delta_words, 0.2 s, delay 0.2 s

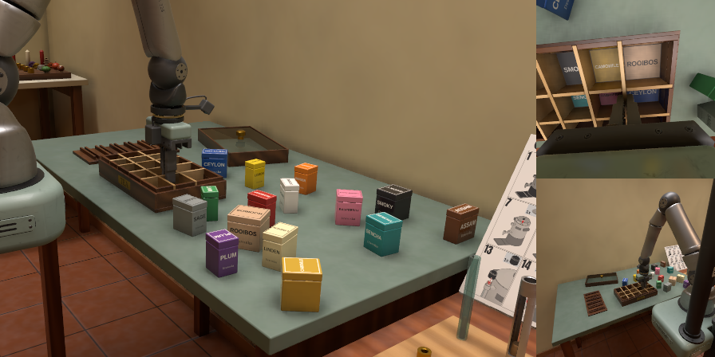R -193 367 1124, 0 100 0, 61 0 -79, 4. Base. Camera 411, 1 31 95, 100 -4 0

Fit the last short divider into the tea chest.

R right 0 tipaway 0 open 12 B500500500
